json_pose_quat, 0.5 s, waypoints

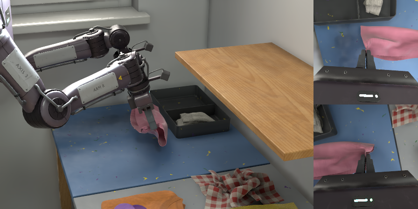R 526 42 115, 31 -5 -95, -5 -100 3, 2. L 498 246 135, 26 0 -97, -1 -100 0, 2. Base. Camera 299 -1371 845, 15 90 -42, 99 -16 1
{"right": {"position": [0.526, 0.042, 0.115], "rotation": [0.021, 0.987, -0.020, 0.160], "gripper": 0.002}, "left": {"position": [0.498, 0.246, 0.135], "rotation": [0.002, 0.991, -0.004, 0.131], "gripper": 0.002}, "base": [0.000, 0.000, 0.000]}

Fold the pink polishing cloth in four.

{"right": {"position": [0.482, 0.039, 0.069], "rotation": [0.019, 0.993, -0.020, 0.116], "gripper": 0.000}, "left": {"position": [0.455, 0.243, 0.076], "rotation": [0.007, 0.997, -0.003, 0.071], "gripper": 0.000}}
